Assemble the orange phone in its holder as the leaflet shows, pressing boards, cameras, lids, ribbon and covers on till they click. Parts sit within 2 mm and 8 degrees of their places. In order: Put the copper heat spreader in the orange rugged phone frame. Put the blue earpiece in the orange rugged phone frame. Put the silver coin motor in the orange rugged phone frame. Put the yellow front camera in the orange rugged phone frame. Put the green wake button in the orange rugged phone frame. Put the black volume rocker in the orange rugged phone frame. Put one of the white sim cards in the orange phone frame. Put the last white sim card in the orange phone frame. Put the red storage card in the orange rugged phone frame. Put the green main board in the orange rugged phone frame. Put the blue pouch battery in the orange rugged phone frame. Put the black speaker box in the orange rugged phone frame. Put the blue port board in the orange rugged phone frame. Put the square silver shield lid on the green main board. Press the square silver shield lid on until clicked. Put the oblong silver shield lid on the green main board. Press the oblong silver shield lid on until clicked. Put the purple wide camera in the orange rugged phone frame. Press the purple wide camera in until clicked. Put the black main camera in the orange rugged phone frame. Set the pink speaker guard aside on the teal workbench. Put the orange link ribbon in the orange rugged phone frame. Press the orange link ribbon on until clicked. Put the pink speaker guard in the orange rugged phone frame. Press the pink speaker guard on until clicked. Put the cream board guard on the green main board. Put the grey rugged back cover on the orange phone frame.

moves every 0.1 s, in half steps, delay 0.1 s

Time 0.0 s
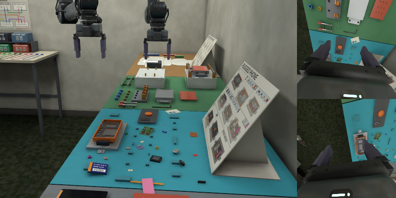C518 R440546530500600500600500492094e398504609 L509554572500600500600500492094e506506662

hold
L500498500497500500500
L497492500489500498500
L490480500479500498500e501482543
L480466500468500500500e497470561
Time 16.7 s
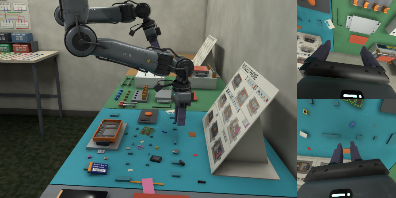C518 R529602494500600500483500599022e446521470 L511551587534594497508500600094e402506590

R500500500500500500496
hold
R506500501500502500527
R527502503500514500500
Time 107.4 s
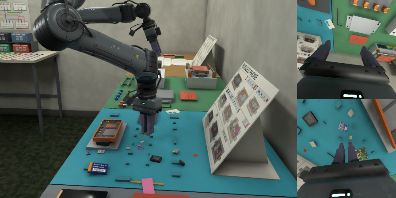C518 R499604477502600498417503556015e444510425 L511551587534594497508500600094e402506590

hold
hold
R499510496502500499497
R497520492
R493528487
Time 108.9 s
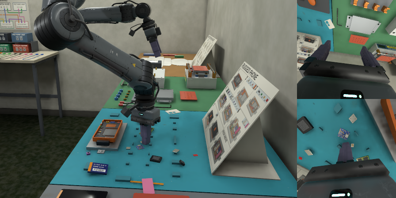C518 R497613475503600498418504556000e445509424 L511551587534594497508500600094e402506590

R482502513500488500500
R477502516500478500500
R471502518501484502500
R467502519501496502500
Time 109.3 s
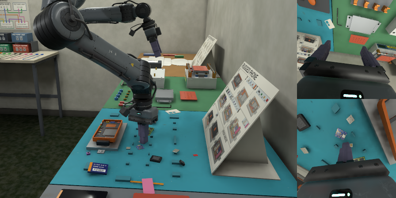C518 R494613477504600498412504548000e445509423 L512551587534594497508500600094e402506590

R466502517500514500500
R467502516500530500500
R473502514501544502500
R478502514501552502500
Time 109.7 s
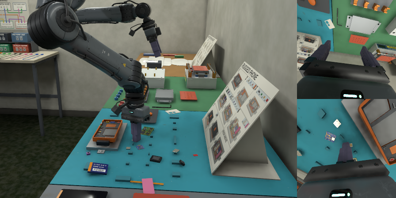C518 R487613480503600497420504560000e439509424 L512551587534594497508500600094e402506590

R481502511500554500500
R485502510500554500500
R485502510500554500500e471508521
R488502514500554500500e472508523
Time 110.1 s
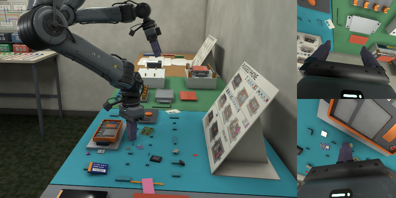C518 R484613482502600496451504587000e431511429 L512551587534594497508500600094e402506590

R489502515501554502500e471508528
R491502521501552502500e472508533
R493502527500548500500
R494502533500540500500
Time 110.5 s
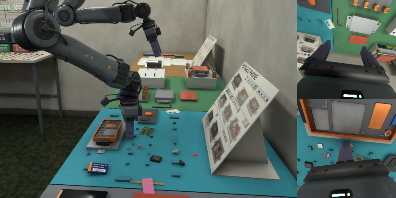C518 R481613486500600496489504599000e425513435 L512551587534594497508500600094e402506590

R498502538500526500500
R501502539500516500500
R503502542
R505502541
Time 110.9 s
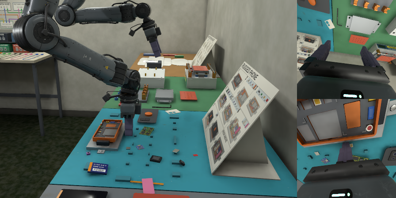C518 R481613493499600495509505600000e425515440 L511551587534594497508500600094e402506590

R506502543
R506504543
R504502536
R505502541502498499500
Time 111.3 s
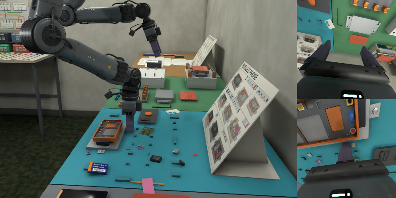C518 R481613500499600495508505600000e428517444 L511551586534594497508500600094e402506590

R506502543502492499500
R505504538502486499500
R502504520500490500500
R501502512
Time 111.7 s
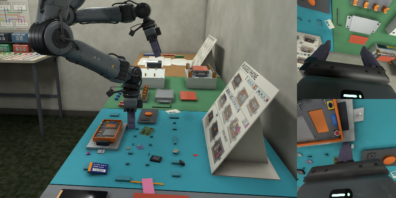C518 R482613508500600496502504600000e432518447 L512551587534594497508500600094e402506590

hold
hold
R502502516502480499500
R502502533502460499500
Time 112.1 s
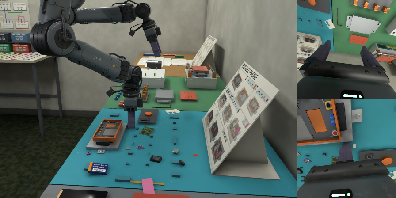C518 R482613509500600496500504600000e433518447 L511551587534594497508500600094e402506590

R501502536501450502500
R497502537501446502500
R494502536500446500500
R492502530500446500500
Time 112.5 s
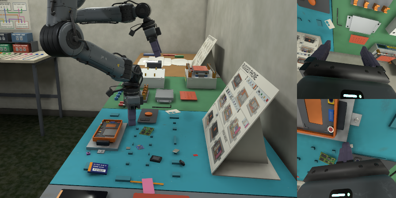C518 R482613516501600496462504592000e441519448 L512551587534594497508500600094e402506590

R488502531503446500500
R485502528501446502500
R481502526501446502500
R480502527501446502500
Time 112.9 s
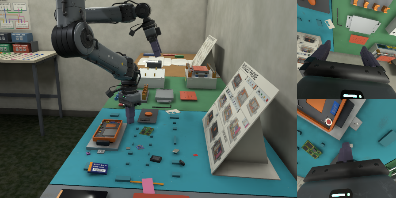C518 R480613522503600497428504569000e448519449 L512551587534594497508500600094e402506590

R475502523500446500500
R474502521500446500500e537498503
R470502517501448502500e534496503
R464502516501452502500
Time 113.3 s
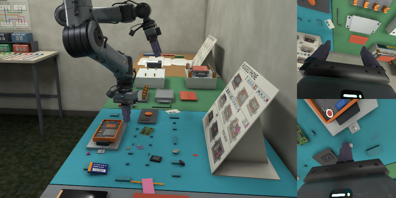C518 R475613527504600498406504535000e456519450 L512551587534594497508500600094e402506590

R465502513500462500500
R464502508501472502500
R460502506500484503500
R461502504498494501500
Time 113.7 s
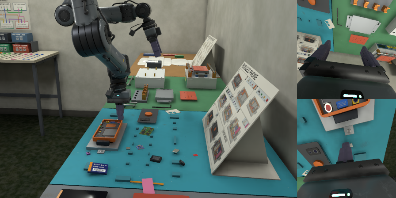C518 R467613529504600500400504509000e458518450 L512551587534594497508500600094e402506590

R461502504
R461502504501500502500
R464502504
R461502504
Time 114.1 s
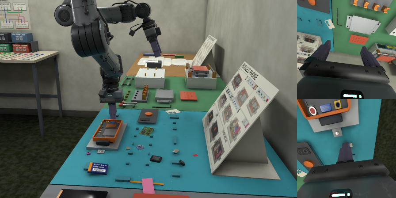C518 R460613530504600500400504507000e457518450 L512551587534594497508500600094e402506590

R459502505
R462502502
R468502503
R470502502500502500500
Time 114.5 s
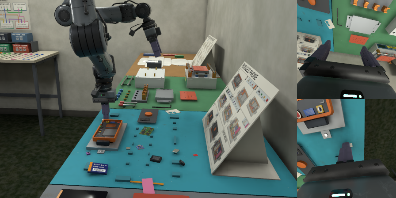C518 R452613531504600500400504507000e456519450 L512551587534594497508500600094e402506590

R475502503
R478502504
R484502502
R487502502
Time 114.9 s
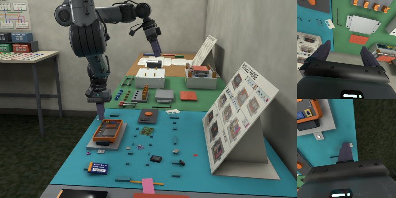C518 R447613531504600500400504508000e456519451 L512551587534594497508500600094e402506590

R498502501
R504500499
R507498500
R507496500
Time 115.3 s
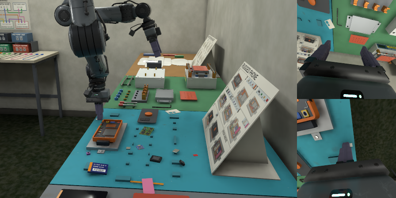C518 R447613531504600500400504508000e455519451 L511551587534594497508500600094e402506590

R503496500
hold
hold
hold
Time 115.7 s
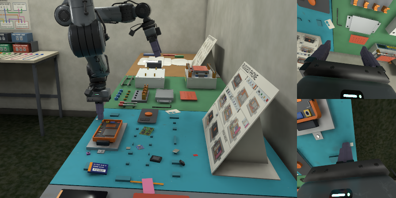C518 R447613531504600500400504508000e455519451 L511551587534594497508500600094e402506590

R502484499500500500520
R502466499
R500436500
R500410500
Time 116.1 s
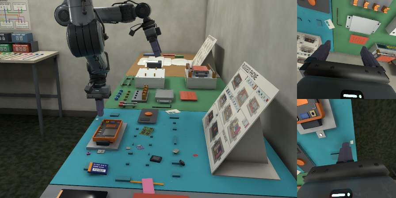C518 R447607531504600500400504508000e455518449 L512551587534594497508500600094e402506590

R500400500
R500404500
R500428500
R500454500
